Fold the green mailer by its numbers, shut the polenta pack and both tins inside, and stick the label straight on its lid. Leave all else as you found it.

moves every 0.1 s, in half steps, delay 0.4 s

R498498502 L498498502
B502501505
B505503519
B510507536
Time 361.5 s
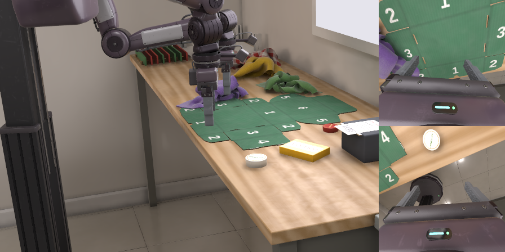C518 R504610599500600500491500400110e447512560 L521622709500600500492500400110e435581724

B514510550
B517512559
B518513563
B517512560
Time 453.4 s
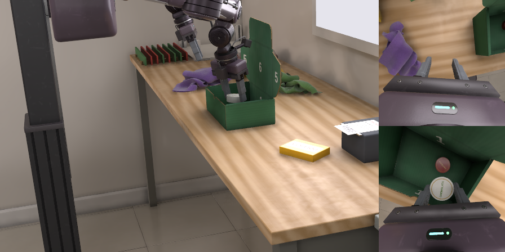C518 R526632693516598514567500426054e503542613 L502609774532594493493495400050e419540820

R500508498
R498504498
hold
hold
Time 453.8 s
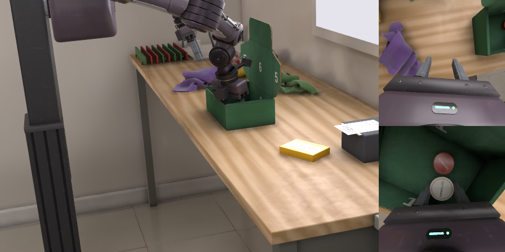C518 R526642692516598515567500426054e502545614 L502609773533594493493495400050e419541820

hold
hold
hold
hold
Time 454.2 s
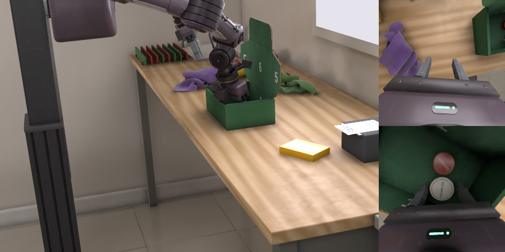C518 R526643692516598515567500426069e502546614 L502609773532594493493495400050e419541820

hold
R499500496
hold
R499500496
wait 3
R498446498
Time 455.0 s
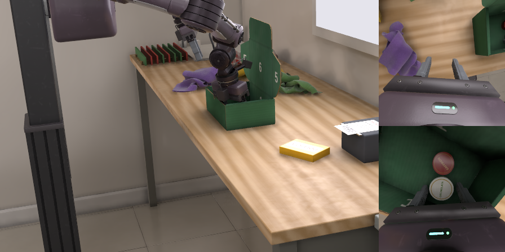C518 R527643692516598515567500426069e502546614 L502609773532594493493495400050e419541820

R497392496502502500500
R501376485506506499500
R504388467512514498505e487448445
R513418432524530497500e454462399
R522454402536546497510
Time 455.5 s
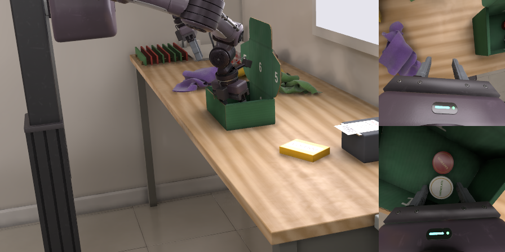C518 R526639692516598515567500426069e502544613 L502609773532594493493495400050e419541820

R529482384538556499500
R536492379533560502505
R545498385520560510500
R554500392507562517504
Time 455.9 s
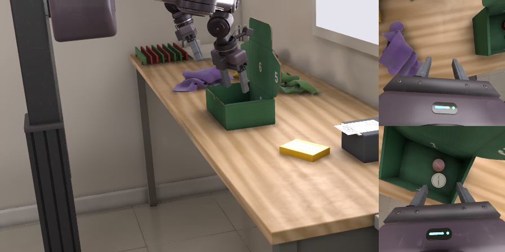C518 R528615685520595522557507418073e497534598 L502609774532594493493495400050e418541820

R566502398497562525500e509488504
R570502397490562532505
R568498397486564533500
R564500398486562533506
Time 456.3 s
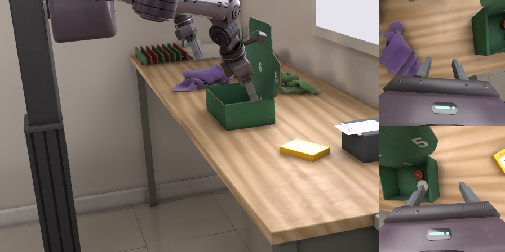C518 R536613658531589532517528406084e476531576 L502609773533594493493495400050e419541820

R557506405488558531500
R551516417489552529500e571488570
R539544438490540522500e563496573
R529578460492526512500e548524568
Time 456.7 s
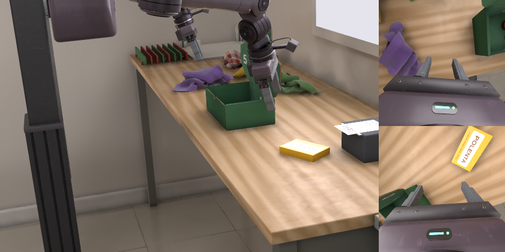C518 R551613636522597514465521409093e481530579 L502609773532594493493495400050e419541820

R508592480495512507500
R500570492
R496540499
hold
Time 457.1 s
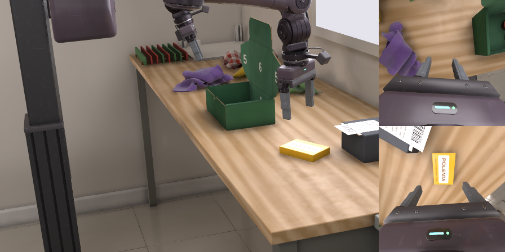C518 R564621616502600502428502431099e496532595 L502609773533594493493495400050e419540820

hold
hold
hold
hold
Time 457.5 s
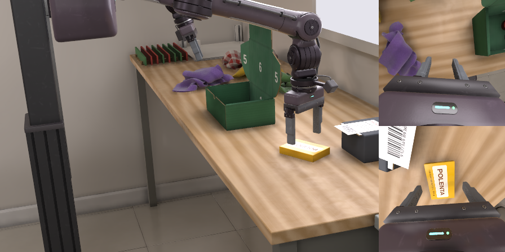C518 R564634614500600500426500433099e498536599 L502609773532594493493495400050e418540820

hold
R496498503
hold
hold
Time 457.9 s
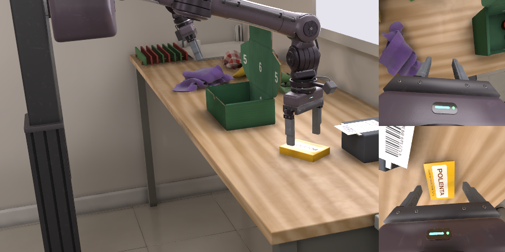C518 R564634614500600500426500433099e497536599 L502609773532594493493495400050e419540820

R496502501
R498516500
R500532500
R500536500
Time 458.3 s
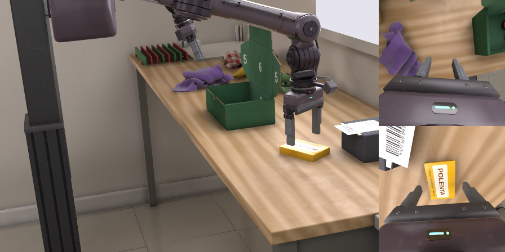C518 R564634615500600500426500433099e498536599 L502609773532594493493495400050e419540820

R498530500500500500497
R496520501
R496514499
hold
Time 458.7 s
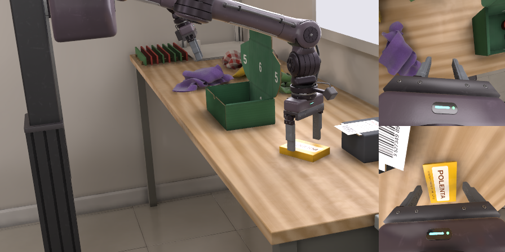C518 R565639615500600500426500433099e498538601 L502609773532594493493495400050e419540820

R496500501500500498497
hold
R496498501500500500497
R498498500
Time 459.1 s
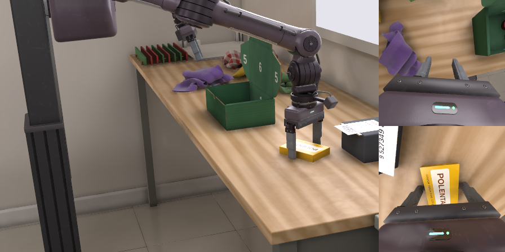C518 R565644615500600500426500433096e499541604 L502609773532594493493495400050e419540820

R498498500500500500497
R496498501
R496498501500500500497
hold
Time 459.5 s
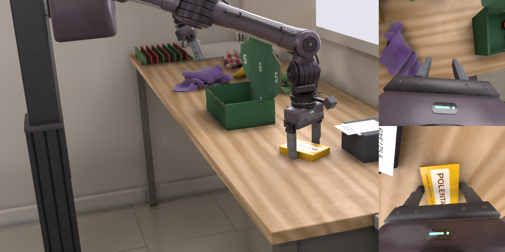C518 R565644615500600500426500433090e499541604 L502609773532594493493495400050e418540820

R496498501500500500497
hold
R496498499500500500497
hold
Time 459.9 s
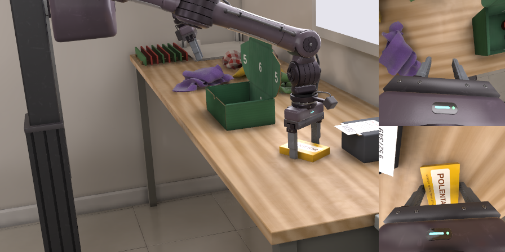C518 R565644615500600500426500433084e499542604 L502609773532594493493495400050e419540820

R496498501500500500497
R498498500
R498498500500500500497
hold
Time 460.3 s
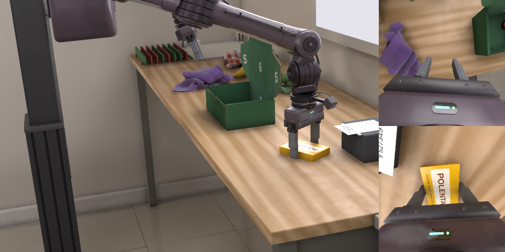C518 R565644615500600500426500433078e499542604 L502609773532594493493495400050e419540820

hold
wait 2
R496468501
R496434501
R496402499
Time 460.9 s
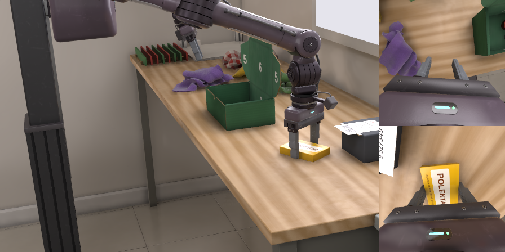C518 R565644615500600500426500433074e499542604 L502609773532594493493495400050e419540820

R492388502502498498500e487448464
R482390524507492493500e474450452
R469410549512486488500
R453448574517478481500
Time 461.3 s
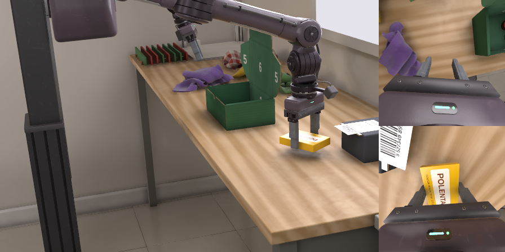C518 R565632615500600500426500433074e497536598 L502609773532594493493495400050e418540820

R441482593524470475500
R434496602525468473500
R435498604527468472500
R433500607527466472500
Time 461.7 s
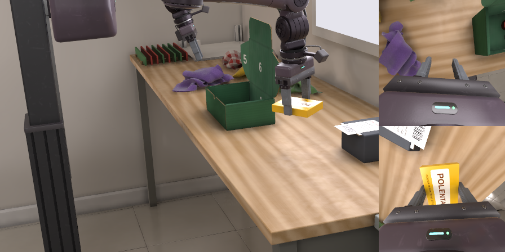C518 R559613625510599508434513426074e488528585 L502609773532594493493495400050e418540820

R435500606526466475500e472500481
R440500609517466481500
R448500612506466487500
R457504614489468498500
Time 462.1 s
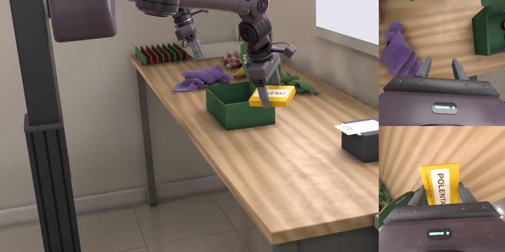C518 R545613647525592531460539417074e476530575 L502609773532594493493495400050e419541820

R467506614475470507500
R475506615467468510500e618506636
R477504614463468511500
R475502613463470511500
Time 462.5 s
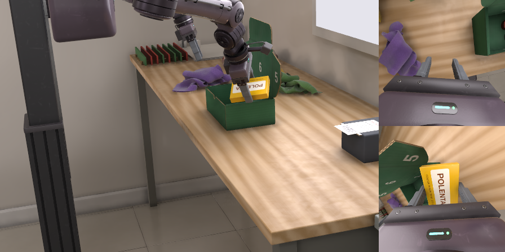C518 R535613668526587542483547413074e477531576 L502609773533594493493495400050e419541820

R473506611463470511500
R474528599467472508500
R479554583473476507500e506504666
R489584547485486505500e491520612
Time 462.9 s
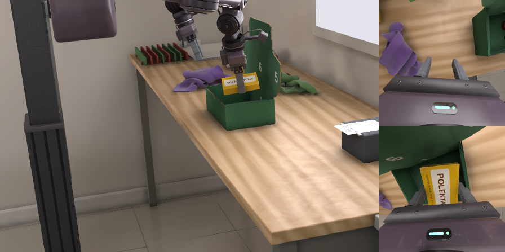C518 R530615697508598520505519402074e505533613 L502609773532594493493495400050e419541820

R497600515e486540556
R497586496
R499556494502500500500
R500532498
